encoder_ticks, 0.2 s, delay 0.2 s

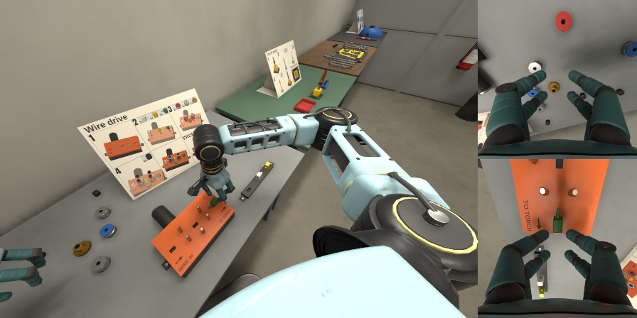R joints 80 41 -87 118 81 -91 50, 394 -106 101, 0 0 -100, 90 44 0, 24, tips 19 -20 131, 19 20 131, -19 20 131, -19 -19 131. L joints 70 87 -67 125 90 -92 -53, 373 349 152, 0 0 -100, 0 100 0, 32, tips 19 24 131, 19 -24 131, -19 -24 131, -19 24 131. Torso joints 754. Base. Camera 122 -36 572, 58 -32 -75, -48 -88 0
2955,2516,1063,3385,2975,1016,2618,24,19,-20,131,19,20,131,-19,20,131,-19,-19,131,2842,3043,1282,3467,3077,997,1445,32,19,24,131,19,-24,131,-19,-24,131,-19,24,131,754,0,0,2048

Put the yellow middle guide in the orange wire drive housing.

2969,2620,1079,3393,3001,1014,2303,31,19,-24,131,19,23,131,-19,24,131,-19,-23,131,2842,3043,1282,3467,3077,998,1445,32,19,24,131,19,-24,132,-19,-24,132,-19,25,132,754,0,0,2048
